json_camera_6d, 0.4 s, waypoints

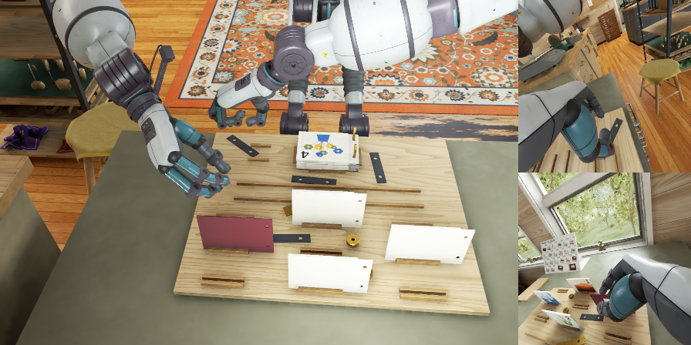R -73 2 857, 79 48 37, -11 70 -70, 16, tips 21 40 153, 30 76 154, 6 76 154. L -46 -109 1115, 1 63 78, 100 -5 2, 14, tips 24 -33 134, 26 -82 135, 9 -54 93. Base. Camera 772, -5 -71 -70
{"right": {"position": [-0.073, 0.002, 0.857], "rotation": [0.598, -0.519, -0.611, -0.106, 0.704, -0.702], "gripper": 0.016, "thumb": [0.021, 0.040, 0.153], "index": [0.030, 0.076, 0.154], "middle": [0.006, 0.076, 0.154]}, "left": {"position": [-0.046, -0.109, 1.115], "rotation": [-0.049, -0.776, 0.628, 0.999, -0.046, 0.021], "gripper": 0.014, "thumb": [0.024, -0.033, 0.134], "index": [0.026, -0.082, 0.135], "middle": [0.009, -0.054, 0.093]}, "base": [0.000, 0.000, 0.000]}

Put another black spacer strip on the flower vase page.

{"right": {"position": [-0.072, 0.002, 0.857], "rotation": [0.598, -0.518, -0.611, -0.107, 0.704, -0.702], "gripper": 0.016, "thumb": [0.021, 0.040, 0.153], "index": [0.030, 0.076, 0.155], "middle": [0.006, 0.076, 0.154]}, "left": {"position": [-0.049, -0.108, 1.119], "rotation": [-0.486, -0.624, 0.612, 0.874, -0.372, 0.314], "gripper": 0.013, "thumb": [0.024, -0.034, 0.133], "index": [0.025, -0.082, 0.135], "middle": [0.009, -0.054, 0.093]}, "base": [0.000, 0.000, 0.000]}
